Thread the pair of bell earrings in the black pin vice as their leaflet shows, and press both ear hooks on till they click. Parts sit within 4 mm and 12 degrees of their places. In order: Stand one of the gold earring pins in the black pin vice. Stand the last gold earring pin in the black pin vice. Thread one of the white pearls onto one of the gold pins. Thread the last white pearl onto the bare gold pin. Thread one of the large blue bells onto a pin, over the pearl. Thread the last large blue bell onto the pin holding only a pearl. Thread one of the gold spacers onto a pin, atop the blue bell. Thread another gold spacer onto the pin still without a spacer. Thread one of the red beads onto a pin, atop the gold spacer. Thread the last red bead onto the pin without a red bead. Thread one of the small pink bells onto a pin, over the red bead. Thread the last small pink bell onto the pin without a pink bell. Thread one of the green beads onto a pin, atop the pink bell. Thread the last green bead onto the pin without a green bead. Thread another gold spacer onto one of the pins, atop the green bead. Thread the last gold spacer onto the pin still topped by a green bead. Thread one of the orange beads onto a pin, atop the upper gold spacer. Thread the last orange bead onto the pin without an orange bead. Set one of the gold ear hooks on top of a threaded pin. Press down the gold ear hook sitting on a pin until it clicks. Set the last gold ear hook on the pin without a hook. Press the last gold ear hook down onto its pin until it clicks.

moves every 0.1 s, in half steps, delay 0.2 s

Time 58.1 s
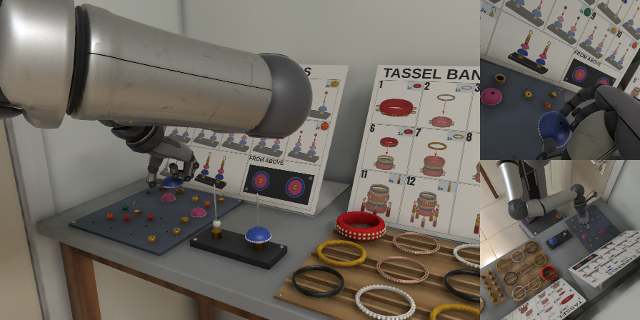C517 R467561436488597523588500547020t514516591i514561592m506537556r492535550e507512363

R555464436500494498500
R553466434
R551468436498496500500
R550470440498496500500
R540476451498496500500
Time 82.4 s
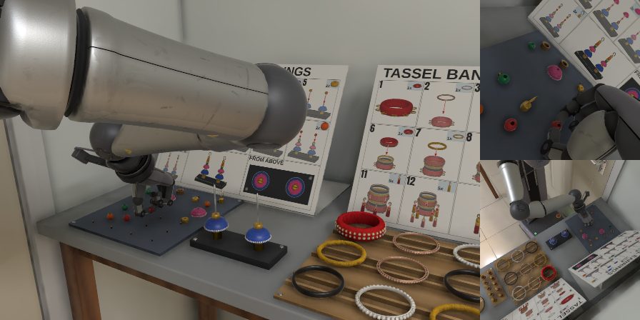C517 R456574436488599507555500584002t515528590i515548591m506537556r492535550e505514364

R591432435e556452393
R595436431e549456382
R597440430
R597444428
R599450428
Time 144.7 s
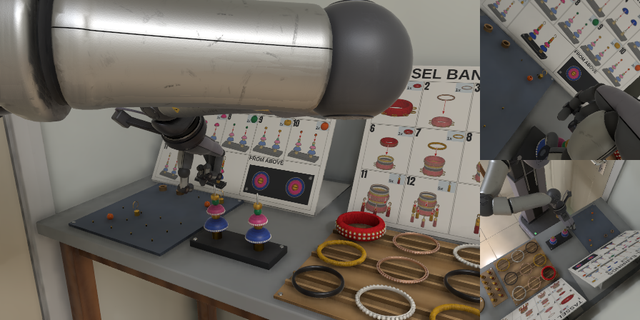C517 R477557418488599508557500582011t514523590i514555592m506537559r491535552e519502339

R374532558500512500500m500500501r500500501e420540630
R376536556500512500500e411540619
R380544555500510500500e404544606
R389550550500508500500
R413552539502506500500
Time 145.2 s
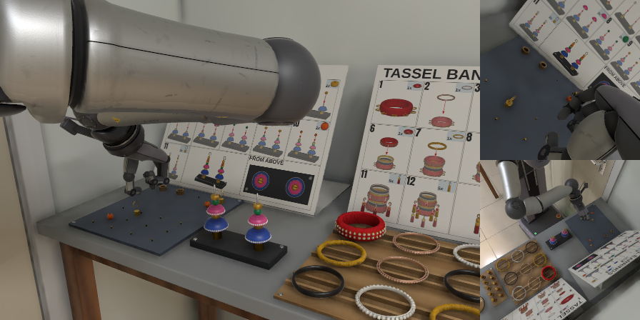C517 R453563430489599508563501577011t514523590i514556592m506537562r492534555e505509366

R440546525
R467532513502502500500
hold
hold
hold
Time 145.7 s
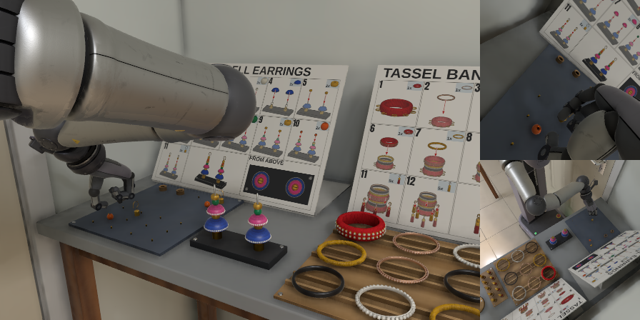C517 R437572437490599509567500575011t514523590i514556592m506537562r492534555e491516378

hold
R494512502
R492526505t500501500i500499500
R492534507
R494532504
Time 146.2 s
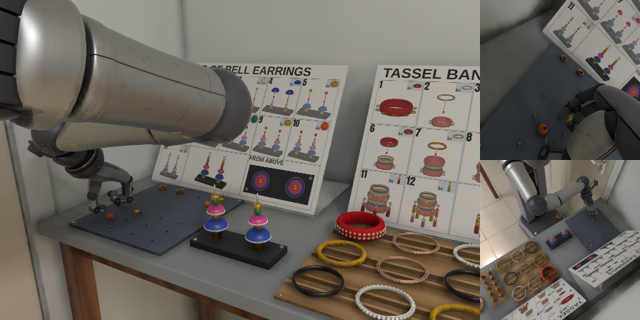C517 R436573437490599509567500575011t514523590i514556592m506537562r492534555e490516379

R496522502
hold
hold
hold
hold
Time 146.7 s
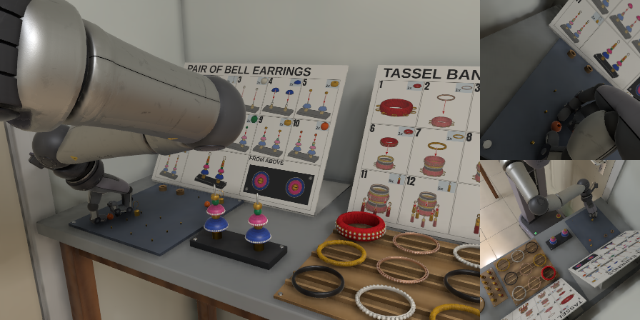C517 R435579438490599509567500575009t514524590i514555592m506537562r492534555e488519379

Rt500504500i500495500
hold
Ri501495500
Rt500502500i501495500
Ri501495500
Rt500498499i500499499
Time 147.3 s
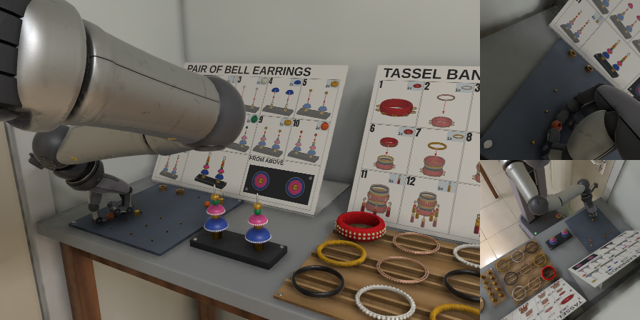C517 R435579438490599509567500575003t514527591i515550592m506537562r492534555e488519379

Rt500501498i500498498m500500498r500500499
Rm500500497r500500497
Rt500504499i500497499
R500496498m500500497r500500498
R502476498r500500498e506496498
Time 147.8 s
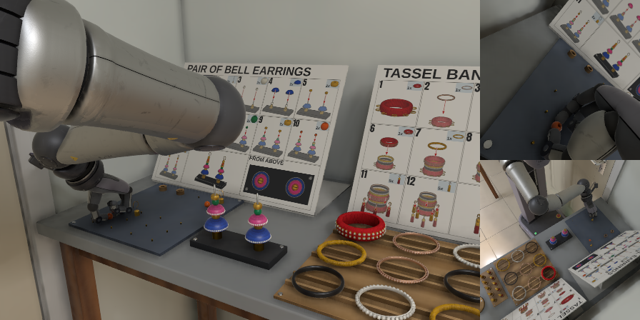C517 R435579438490599509567500575003t514527589i515548591m506537560r492534553e488519379

R508452495i501497499m500500497
R533430481500498500500t501503499r500501498
R562420467500496500500
R587424453e587454435
R602432444500494500500e594456415
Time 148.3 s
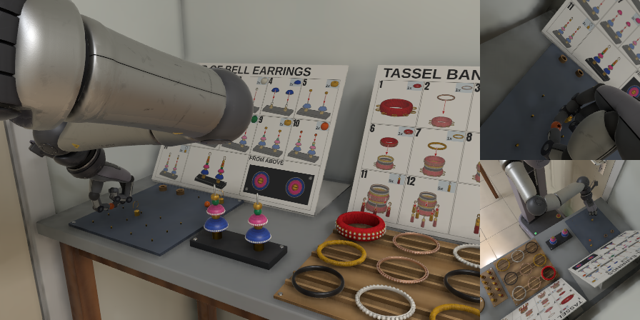C517 R437574438490599509567500575002t514528590i516547592m506537556r492534551e490517378

R610440440500494500500e593458399
R614448437500492500500e588456385
R614454437500492500500e579460374
R616458437500492500500e568458364
R617462435498492500500e555464355
